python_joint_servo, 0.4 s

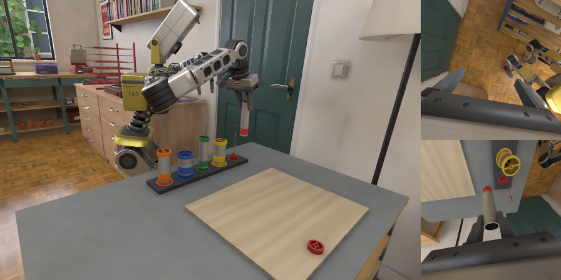R joints 89 86 -60 114 -73 93 -10, 382 -350 265, 31 26 -91, -66 75 -1, 29. L joints 103 86 -75 133 -70 100 3, 299 295 226, 11 -13 -99, -74 -68 0, 110. Torso joints 311. Base. Camera 145 -1204 427, 12 94 -32, 99 -11 4
right.servo_j([1.545, 1.504, -1.041, 1.987, -1.283, 1.617, -0.173])
right.gripper.move(0.029)
left.servo_j([1.790, 1.496, -1.302, 2.314, -1.220, 1.738, 0.053])
left.gripper.move(0.110)
torso.move(0.311)
base.move(0.000, 0.000, 0.000)

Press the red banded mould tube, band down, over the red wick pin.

right.servo_j([1.707, 1.361, -1.061, 2.016, -1.174, 1.712, -0.121])
right.gripper.move(0.019)
left.servo_j([1.789, 1.496, -1.303, 2.315, -1.221, 1.736, 0.053])
